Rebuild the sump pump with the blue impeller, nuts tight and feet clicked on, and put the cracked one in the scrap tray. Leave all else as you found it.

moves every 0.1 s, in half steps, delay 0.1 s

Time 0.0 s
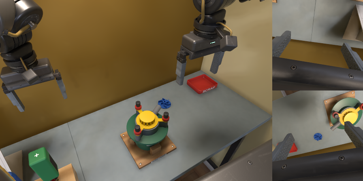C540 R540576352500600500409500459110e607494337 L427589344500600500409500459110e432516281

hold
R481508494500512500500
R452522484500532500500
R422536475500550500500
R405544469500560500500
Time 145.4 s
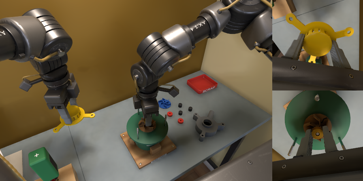C540 R504625352500600500529500404023e562532365 L442606346500600500503500600055e429522286

R500498500500370500500e498472478
R500498500500370500500
R500498500502372501500 L500500500
R500498500502372501500e497476473
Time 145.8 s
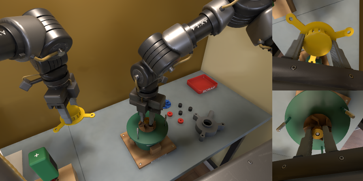C540 R504625352500600499592500461023e562527360 L442606346500600500503500600055e429522286

R500498500502374501500
R500498500500372500500
R500498500500372500500e497478473
R500498500500370500500e497486485
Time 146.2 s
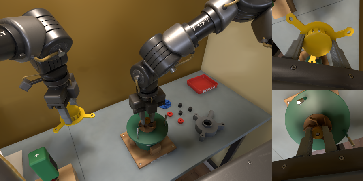C540 R504625352500600500589500545023e561523356 L442606346500600500503500600055e429522286

R500498500500372500500e501494494
R500498500500372500500e502498501
R500498500500372500500
R500498500500374500500e501496498
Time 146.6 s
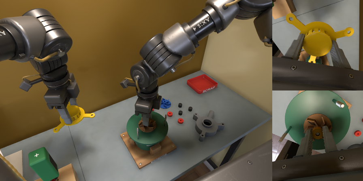C540 R504625352500600500522500597023e561521353 L442606346500600500503500600055e429522286

R500498500500372500500e504502505
R500498500500372500500
R502498501500372500500e503500502
R502498501500372500500
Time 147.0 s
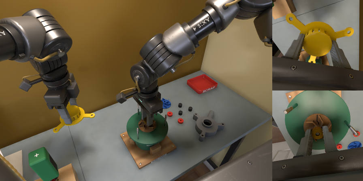C540 R504625352500600500441500580023e561521353 L442606346500600500503500600055e429522286

R500498500500372500500e503502506
R500498500500372500500
R500498500500372500500
R500498500500398500500
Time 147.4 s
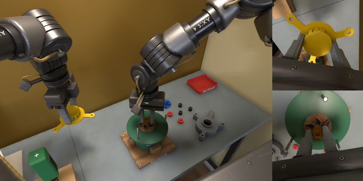C540 R504625352500600500400500506023e561521353 L442606346500600500503500600055e429522286

R500500500500442500500
hold
hold
hold
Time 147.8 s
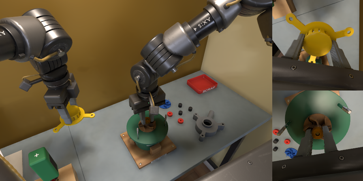C540 R504625352500600500408500461023e560519350 L442606346500600500503500600055e429522286

R500500500500548500510
R500500500500596500508
R500500500500626500500
R502500501500628500500e506518526
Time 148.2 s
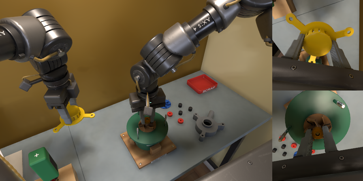C540 R504625352500600500401500489025e560520352 L442606346500600500503500600055e429522286

R503500499500628500500
R501498498500628500500
R500500500500628500500
R500500500500628500500
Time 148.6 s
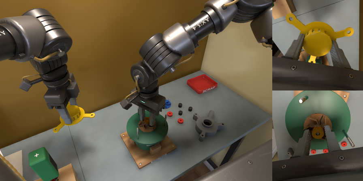C540 R505624352500600500428500569031e562524358 L442606346500600500503500600055e429522286

R500500500500628500500e503522520
R500500500500628500500
R500500500500626500500
R501500498500626500500
